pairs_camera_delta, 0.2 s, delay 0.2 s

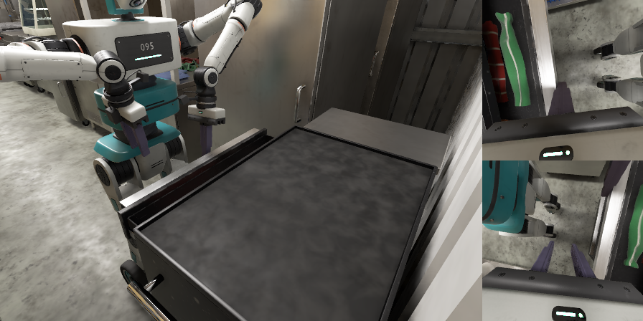R -308 -39 807, 0 69 72, 78 45 -44, 44. L -120 -17 918, -4 94 33, -78 -24 57, 0. Base. Camera 1382, 0 -85 -53

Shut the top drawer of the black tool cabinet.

R: position x=+0 y=+0 z=+0 rotation rx=+0.0 ry=+0.0 rz=+0.0 | L: position x=+39 y=+15 z=-25 rotation rx=-0.9 ry=+0.5 rz=-1.0 | base forward=+0 left=+0 turn_left=+0.0
